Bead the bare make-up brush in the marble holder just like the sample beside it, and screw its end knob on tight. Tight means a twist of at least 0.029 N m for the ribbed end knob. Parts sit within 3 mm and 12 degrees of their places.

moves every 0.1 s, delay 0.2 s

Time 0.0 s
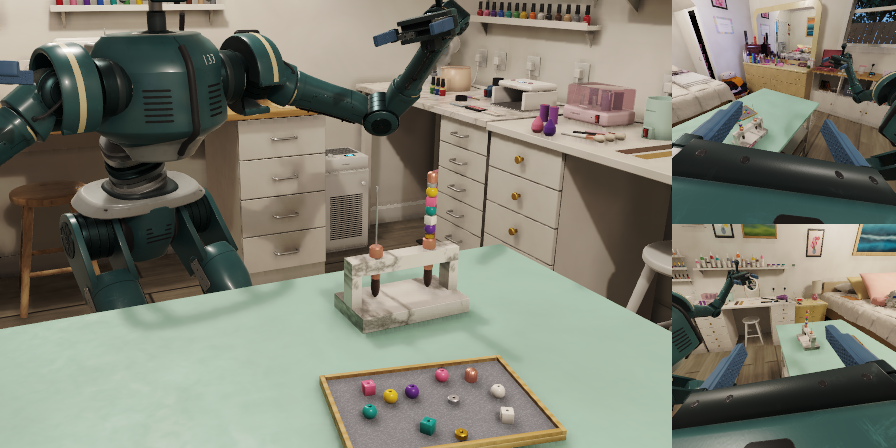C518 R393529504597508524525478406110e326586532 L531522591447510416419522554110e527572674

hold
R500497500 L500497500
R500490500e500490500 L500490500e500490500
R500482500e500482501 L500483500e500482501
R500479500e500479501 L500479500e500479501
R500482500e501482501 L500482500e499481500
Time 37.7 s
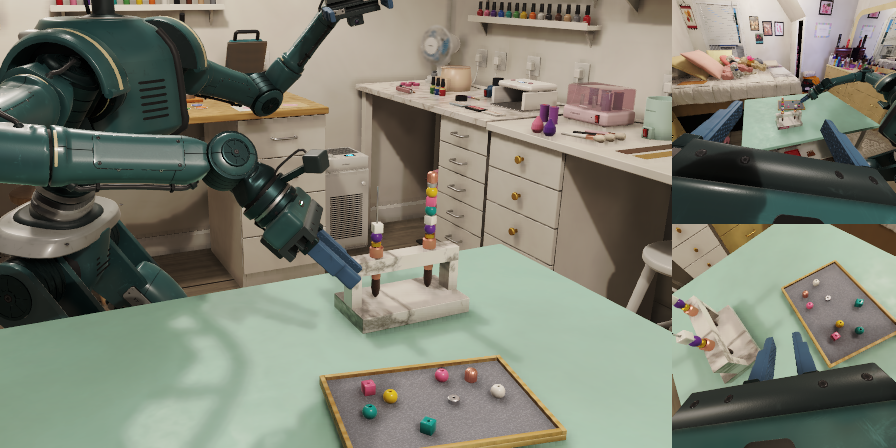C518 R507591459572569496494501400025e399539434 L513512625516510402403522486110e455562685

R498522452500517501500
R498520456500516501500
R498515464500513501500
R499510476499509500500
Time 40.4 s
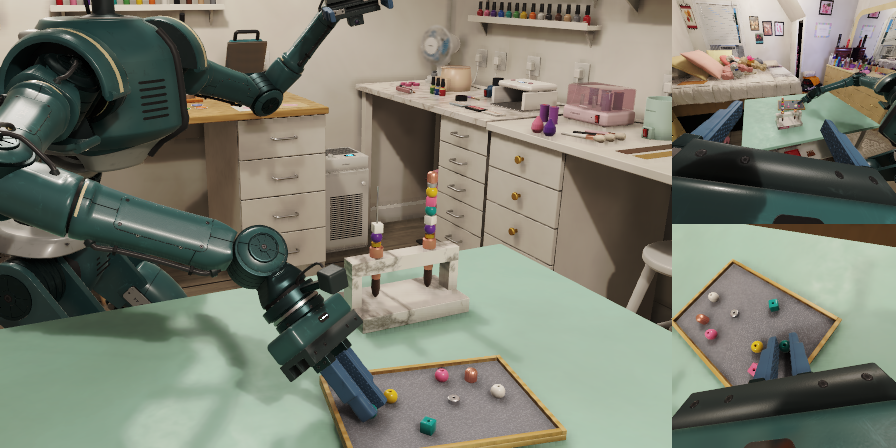C518 R512614424562572468455500411016e408547435 L513512625516510402403522486110e455562685

R500467515500494500500
R500467528500491500500
R501470539500488501500
R501472545500485501500
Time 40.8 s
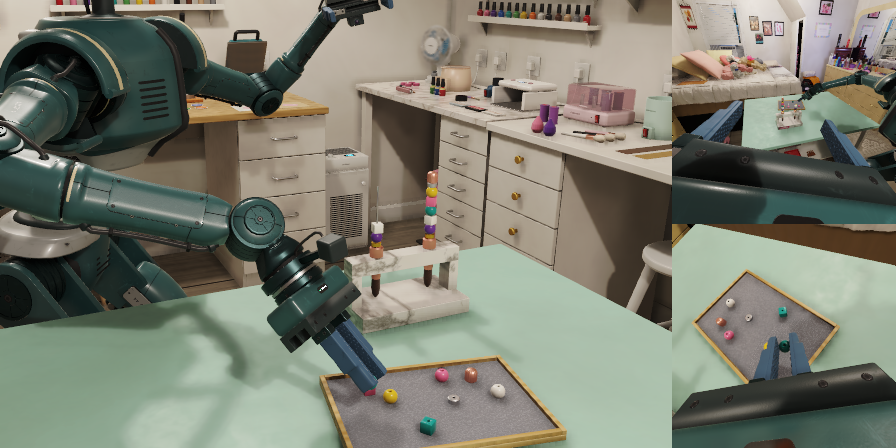C518 R512604427564571471459500409016e405544434 L513512625516510402403522486110e455562684

R501472548501483500500
R501472548501483500500
R501471549500483500500
R501472550500484500500
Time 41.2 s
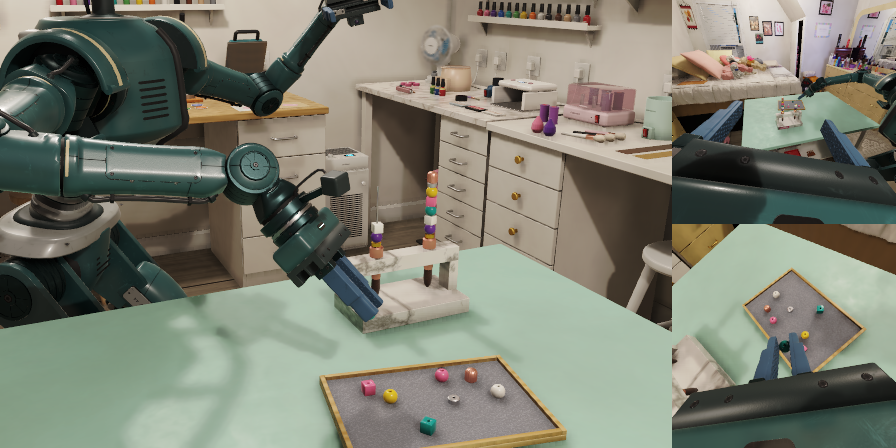C518 R512591446568572485479500402016e403541434 L513512625516510402403522486110e455562685

R500472550500484500500
R500472550500483500500
R500472548500483500500
R500473546500484500500e519498502
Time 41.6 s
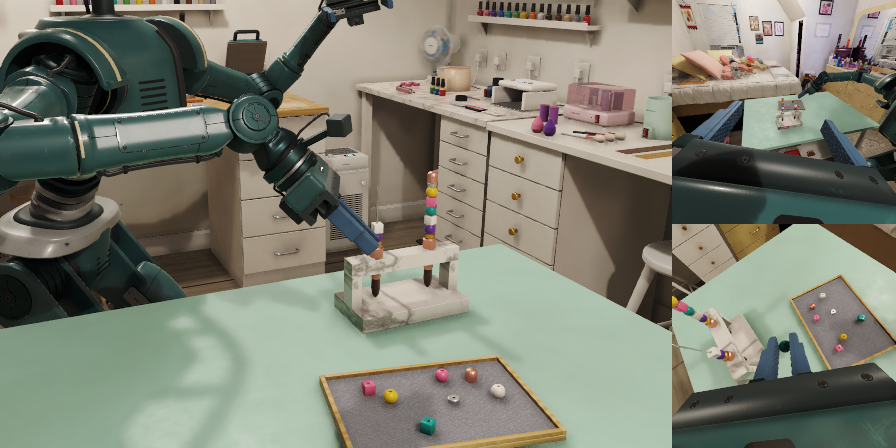C518 R512578468570572502503500400016e407541434 L513512625516510402403522486110e455562684

R500476542500486500500
R500482530500490500500
R499490518500494501500
R500495508
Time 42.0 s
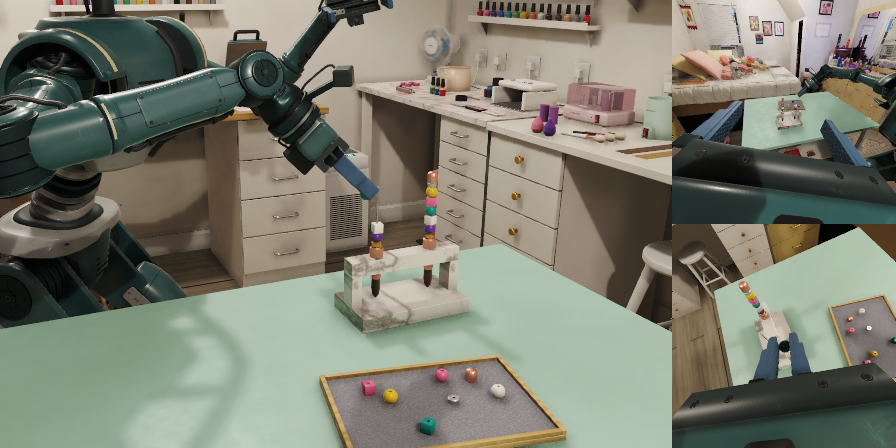C518 R513566488568571518526499404016e415541435 L513512625516510402403522486110e455562684

R500498503501499500500
R500500500
hold
R501500500
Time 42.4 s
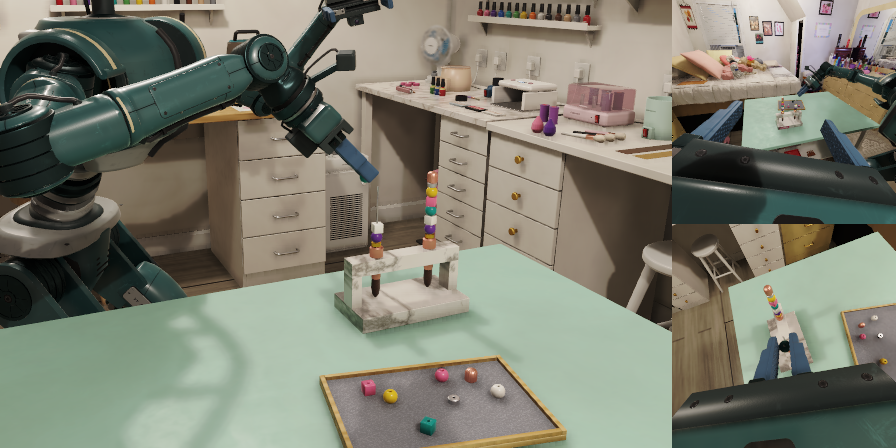C518 R512563493566572522532500405016e418541436 L513512625516510402403522486110e455562685

R505501502
R509501504
R510503504
R509504504
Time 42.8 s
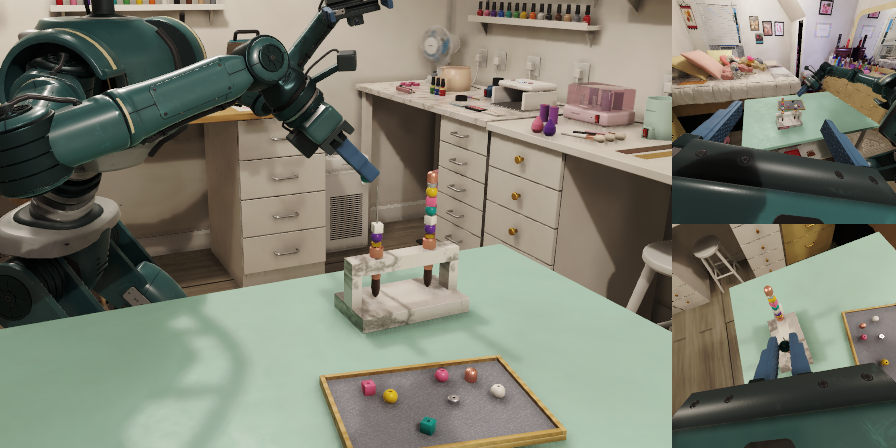C518 R513564493566572522532500405016e419541436 L513511625516510402403522486110e455562685

R505506502
R502508501
R501511500
R500514500
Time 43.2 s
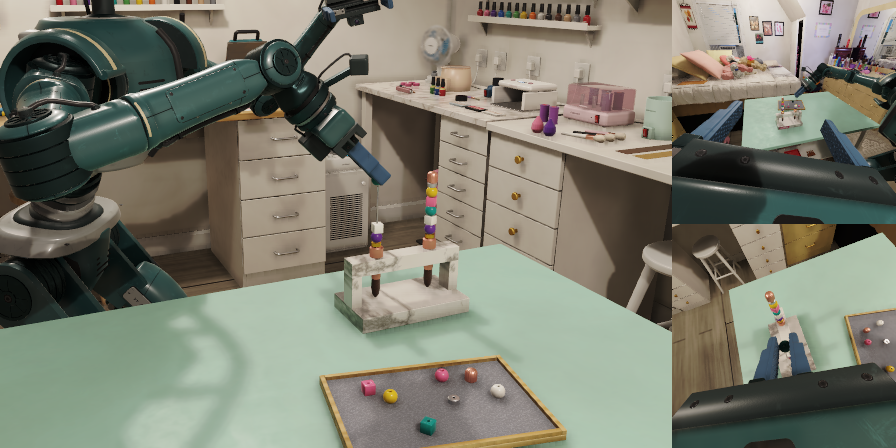C518 R517566494566572522532500405016e423542437 L513512625516510402403522486110e455562685

R500520499
R500525499
R501522500
R500515500499500500500
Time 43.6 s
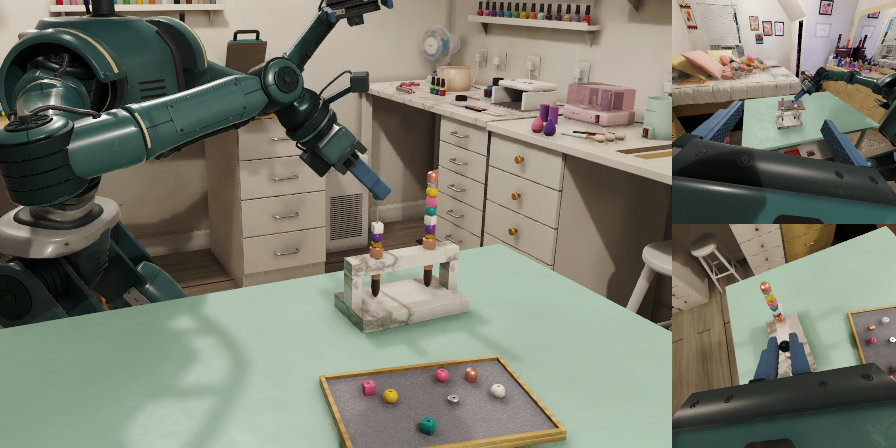C518 R517572494566572522532500405016e422544437 L513512625516510402403522486110e455562685

R500507500
hold
hold
R500500500500500500510
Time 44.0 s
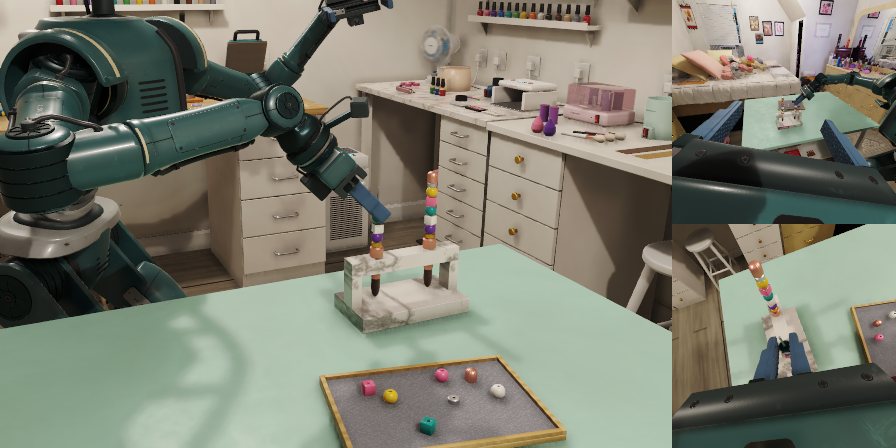C518 R517579494566572522532499405016e421546437 L513512625516510402403522486110e455562685

R500500500500500500509
hold
hold
R499500500
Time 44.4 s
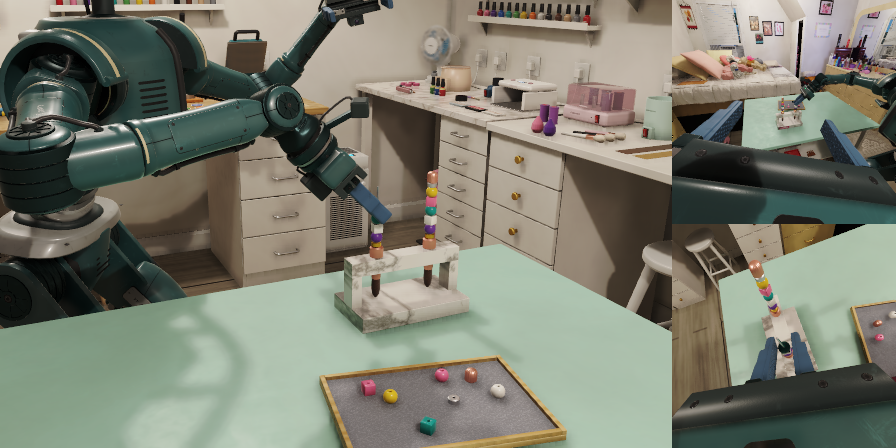C518 R517579494566572522532499405025e421546437 L513512625516510402403522486110e455562685

R495497499
R490494496
R483490492
R479489487
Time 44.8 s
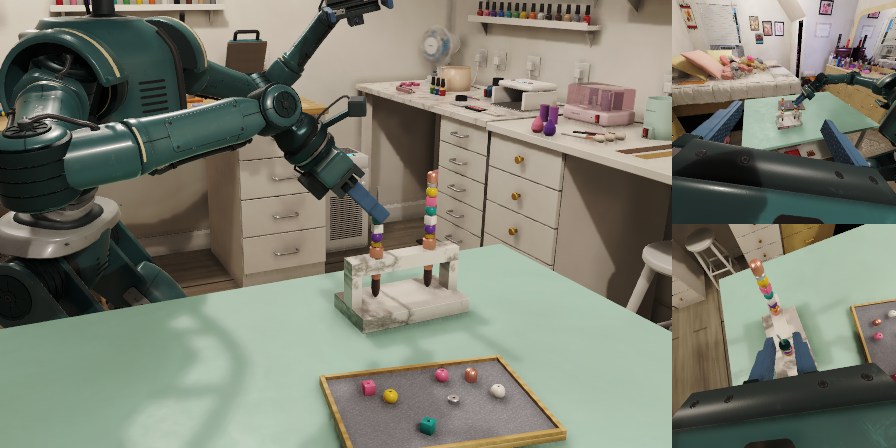C518 R515578494566572522532499405025e420546437 L513512625516510402403522486110e455562685

R482497480
R489508473
R494518466
R497523461
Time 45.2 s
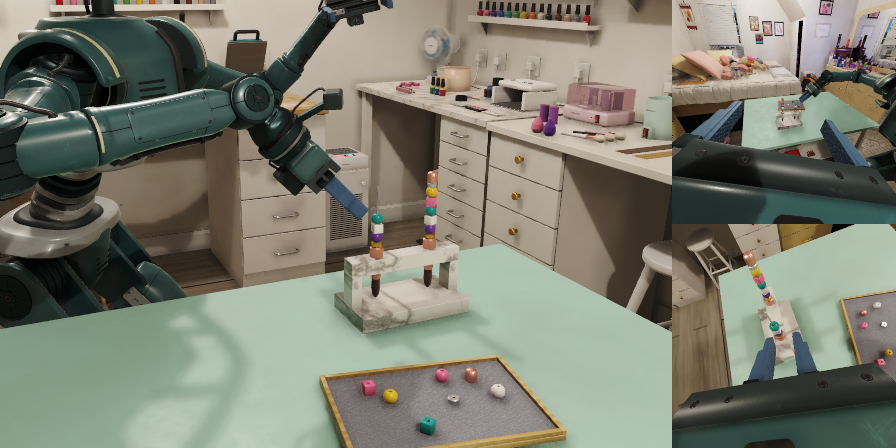C518 R508576487566572522532499405025e410542434 L513511625516510402403522486110e455562684

R498525458500501501500
R498526458500501501497
R498526457
R497526457
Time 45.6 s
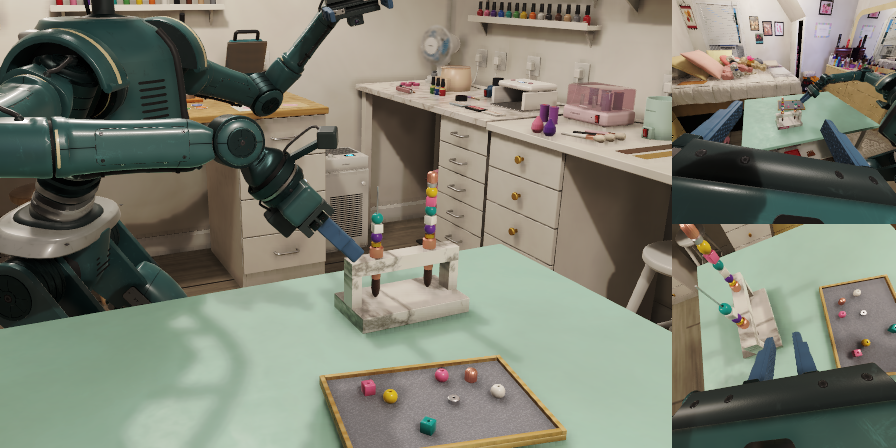C518 R506586470566572521531500405025e400539434 L513512625516510402403522486110e455562685

R497527457
R498526459
R498524462500500501500
R499520467
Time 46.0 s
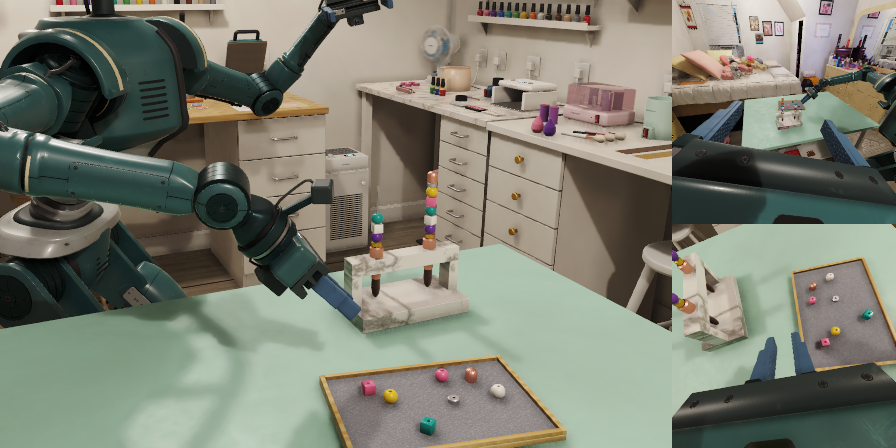C518 R505597451566572521530500405022e397538434 L513512625516510402403522486110e455562685

R499515475
R499509485500501500500
R499504494
R500501498
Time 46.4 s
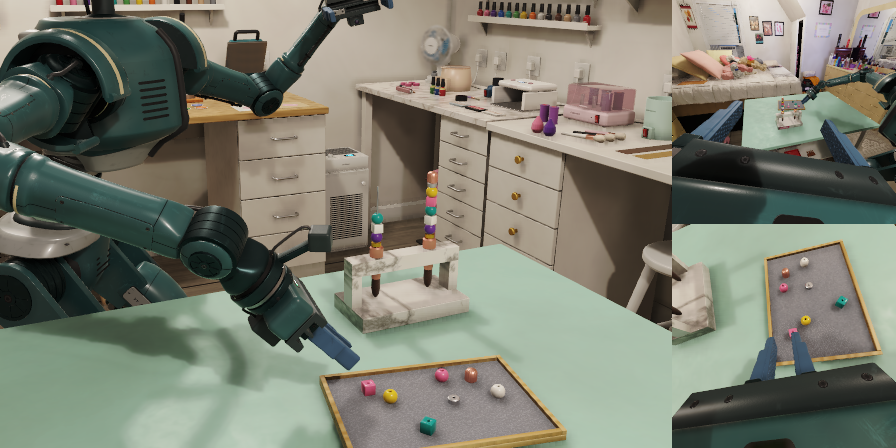C518 R505605438565573521530500405022e398540434 L513512625516510402403522486110e455562685

hold
hold
R506503500500499500500
R511508500500498500500
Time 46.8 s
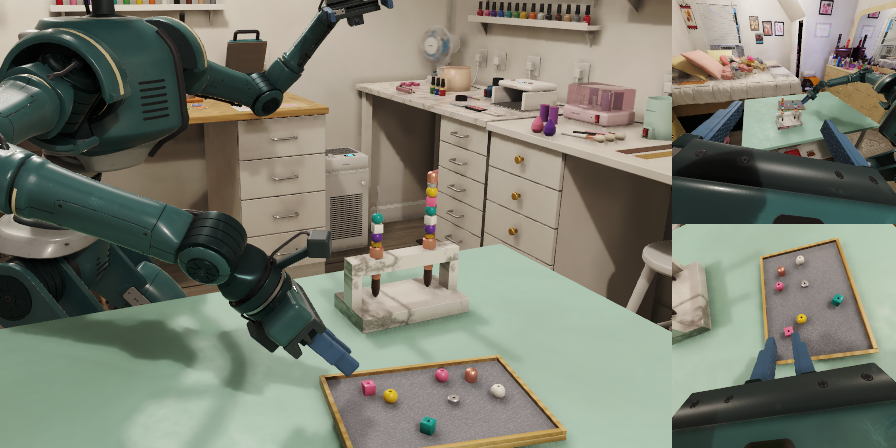C518 R504606437565573520529500404022e398540434 L513512625516510402403522486110e455562685

R515512500500498500500
R516514501
R512513502500499500500
R506511501e509503501
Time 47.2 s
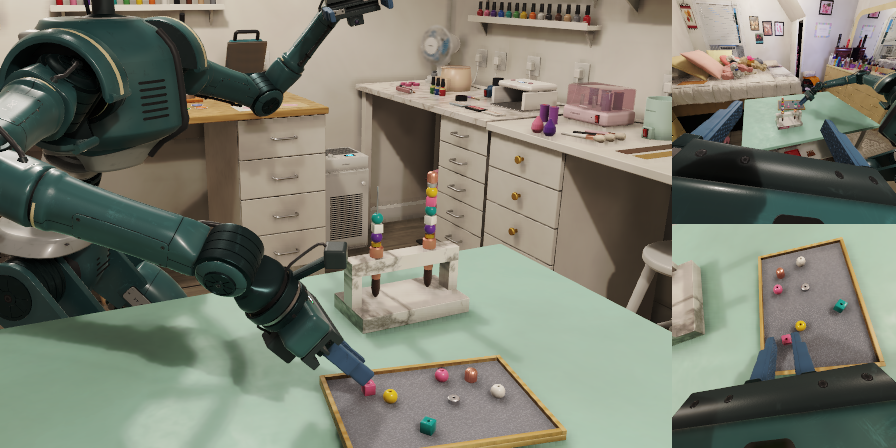C518 R510610437565573522532500405022e403543434 L513512625516510402403522486110e455562685

R502506500
hold
hold
hold
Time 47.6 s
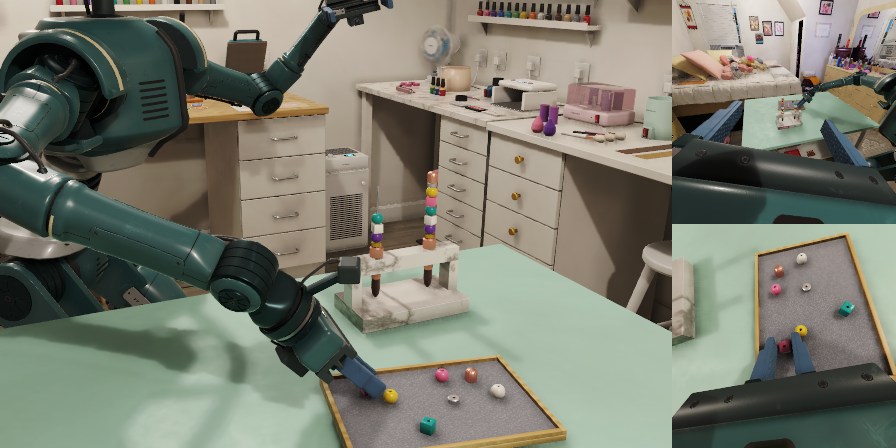C518 R512614437565573522532500405022e407546434 L513512625516510402403522486110e455562685

R499500500500500500488
hold
R500500500
hold
R500497500
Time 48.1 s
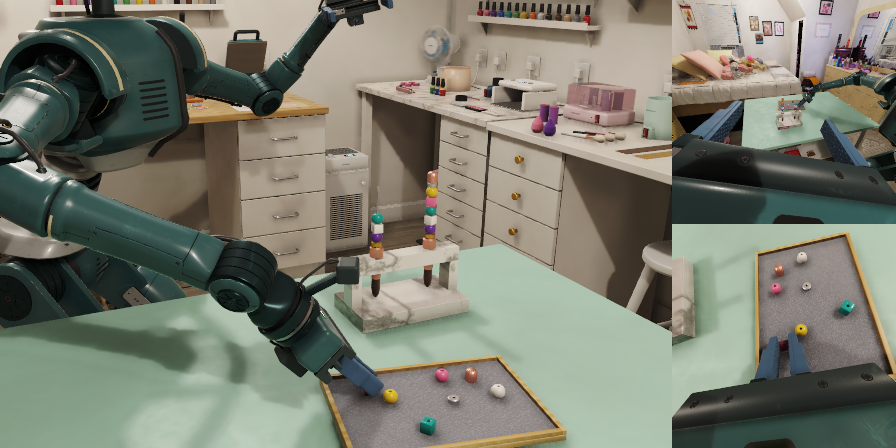C518 R512614437565573522532500405014e407546434 L513512625516510402403522486110e455562685

R500491500500500500496
R500482502
R500472507
R500467516
R500467527
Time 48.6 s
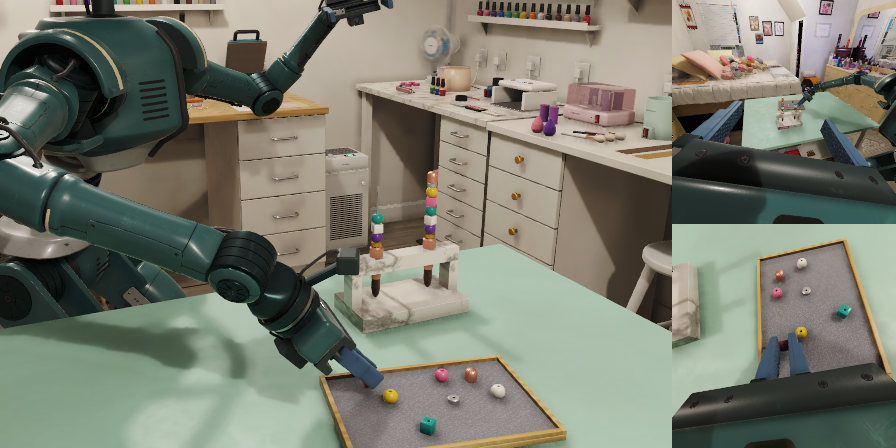C518 R512610437565573522532500405014e406544434 L513512625516510402403522486110e455562685

R500470535
R500472538500501500500
R500471540
R500471540
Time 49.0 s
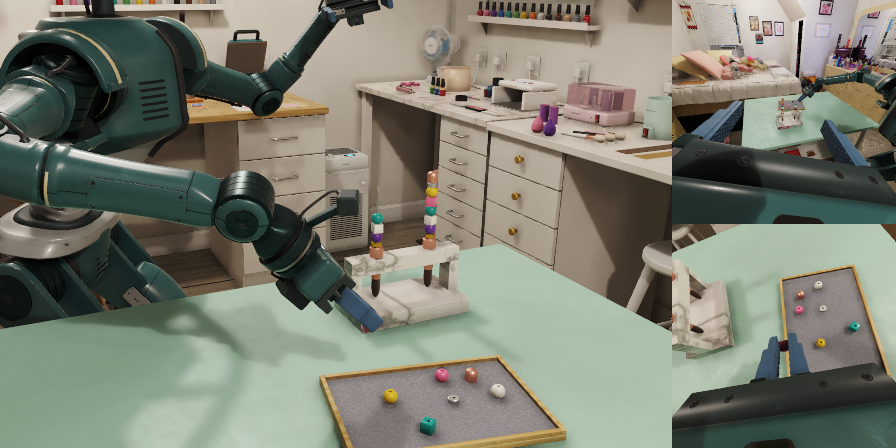C518 R512596448565573522532500405014e403541434 L513512625516510402403522486110e455562685

R501471540
R501471540
R500471540500500500500
R500472540
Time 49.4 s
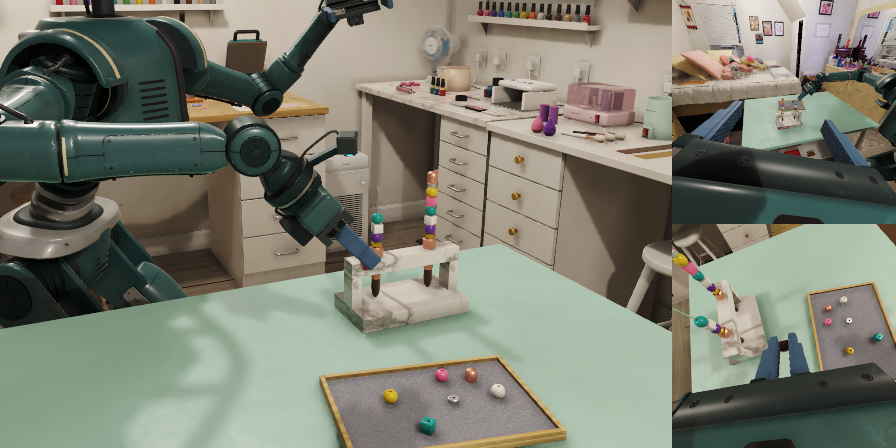C518 R512583466565573522532500405014e404540434 L513512625516510402403522486110e455562684

R501472539
R501475535
R500480527
R500487518
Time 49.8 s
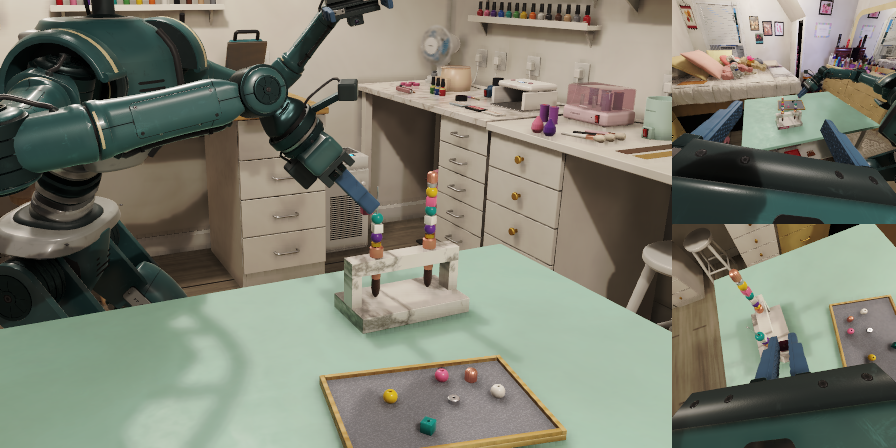C518 R512570484565573522532500405014e412541435 L513512625516510402403522486110e455562685

R500493510e508495502
Re503496501
R500500501
R500501500
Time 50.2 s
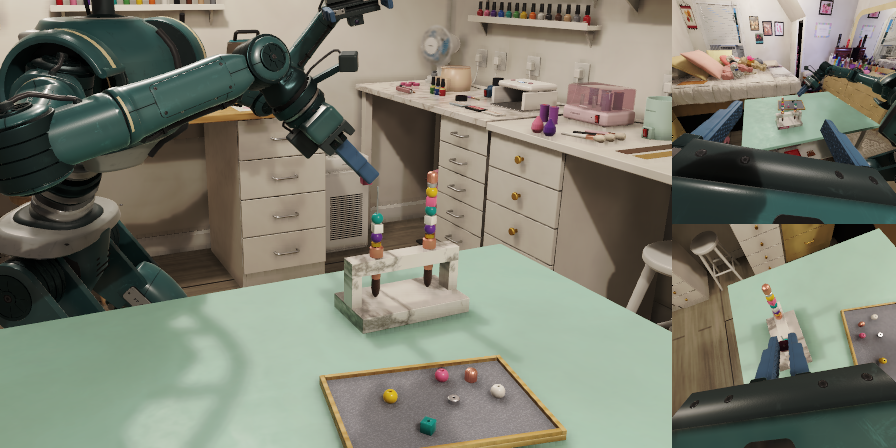C518 R513564492565573522532500405014e419540436 L513512625516510402403522486110e455562685

hold
R502500501
R506501503
R509502505
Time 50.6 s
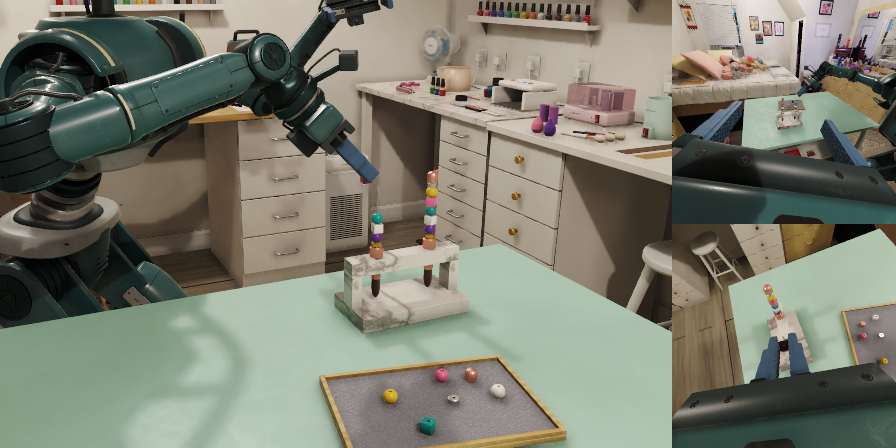C518 R513564492565573522532500405014e419540436 L513512625516510402403522486110e455562685

R510503505
R507504504
R504505502
R501507501
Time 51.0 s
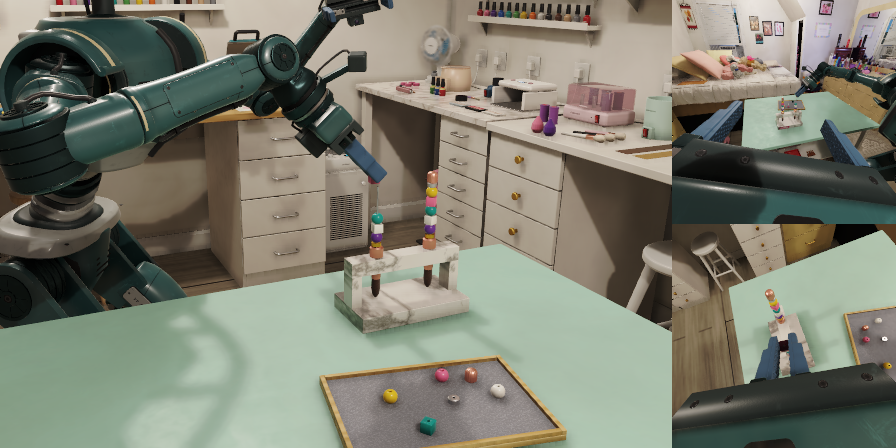C518 R516564494565573522532500405014e423541437 L513512625516510402403522486110e455562685

R500509500
R500513499
R500518499
R500518500
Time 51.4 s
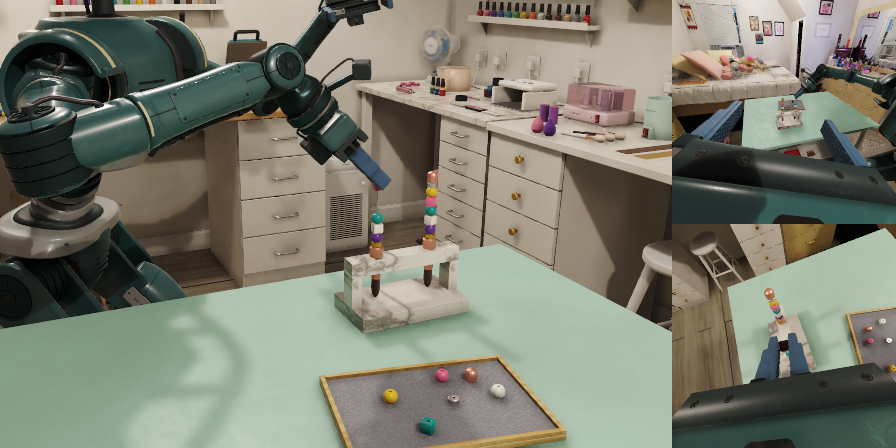C518 R517567495565573522532500405014e423542437 L513512625516510402403522486110e455562685

R500514500
R500508500
R500504500
hold
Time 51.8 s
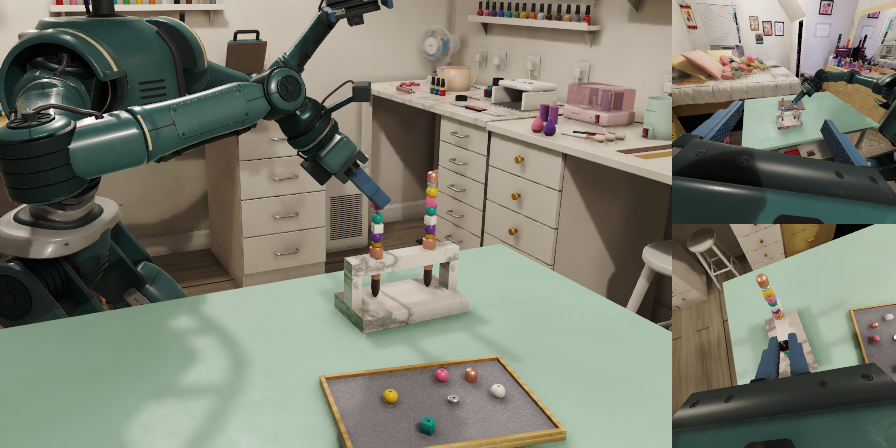C518 R517574495565573522532500405014e422544437 L513512625516510402403522486110e455562685

hold
R500500500500501500511
hold
hold
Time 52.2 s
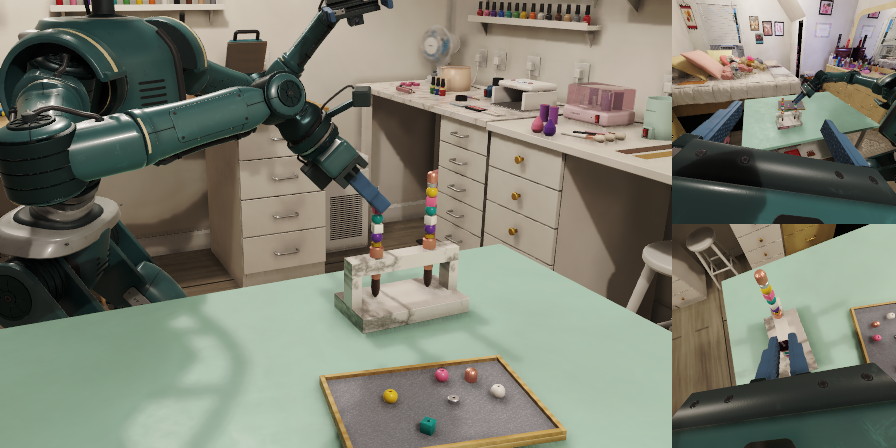C518 R517575495565573522532500405014e422544437 L513512625516510402403522486110e455562685

hold
R498498499
R493495498
R486492494
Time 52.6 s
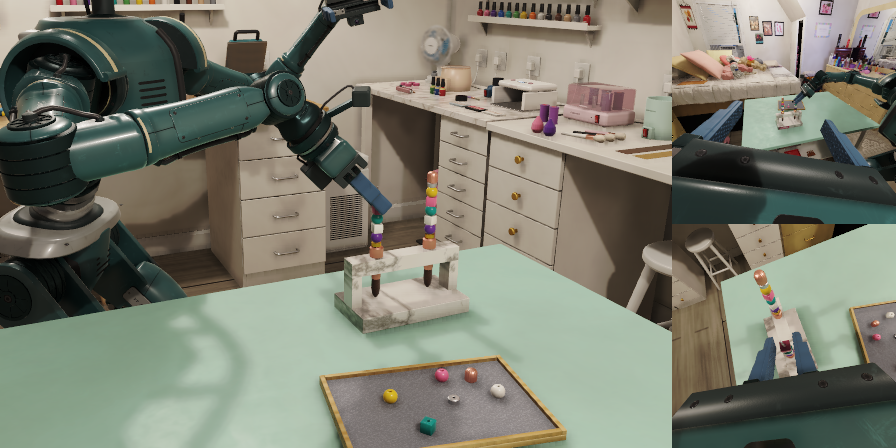C518 R517575495565573522532500405025e422544437 L513512625516510402403522486110e455562685

R480489489500501500500
R481494483500504500500
R488505475500507500500
R496515467500510500500
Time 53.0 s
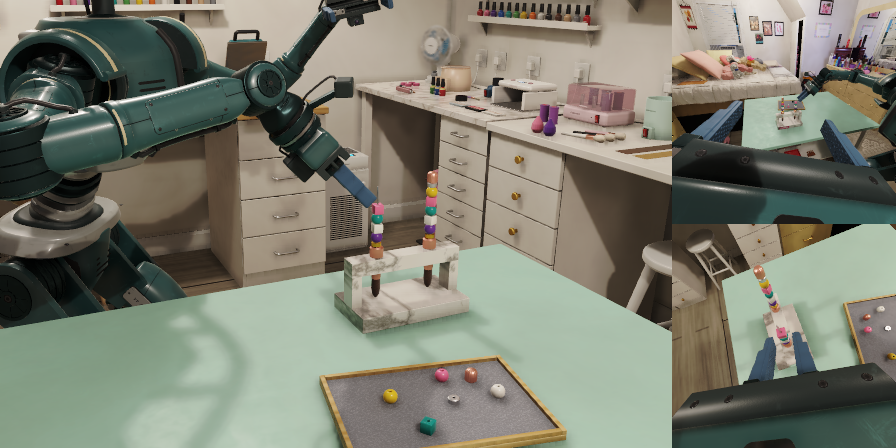C518 R510571491566573521530500405025e416542435 L513512625516510402403522486110e455562685

R502523460500514500500
R504527457500516500500
R504529455500516499500
R503528455500516499500
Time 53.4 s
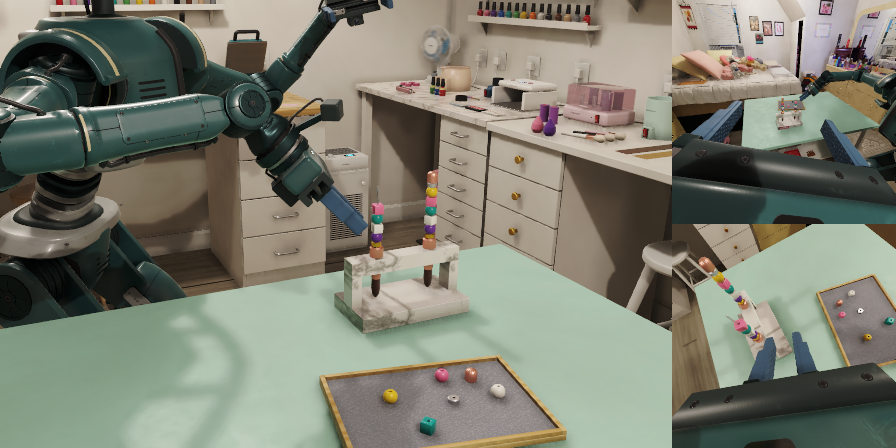C518 R509579476568573509513500401025e407540434 L513512625516510402403522486110e455562685

R502528455500516500500
R503528454499517500500
R503528455499517499500
R503527457500516499500
